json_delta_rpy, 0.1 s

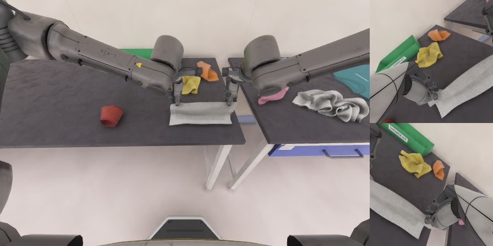R 584 -183 104, -13 0 -99, 99 1 -13, 0, tips 17 39 135, 25 53 135, 9 55 135, -11 52 132. L 582 31 104, -14 0 -99, -99 -2 14, 0, tips 17 -41 135, 27 -56 136, 5 -55 136, -11 -51 131. Base. Head 0 49. Camera 134 0 479, 66 0 -75, 0 -100 0

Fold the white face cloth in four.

{"right": {"position": {"x": 9.9, "y": 0.5, "z": -8.8}, "rotation": {"roll": 0.0, "pitch": 1.7, "yaw": 0.0}}, "left": {"position": {"x": 9.9, "y": 1.1, "z": -9.3}, "rotation": {"roll": 0.1, "pitch": 1.7, "yaw": 0.0}}}
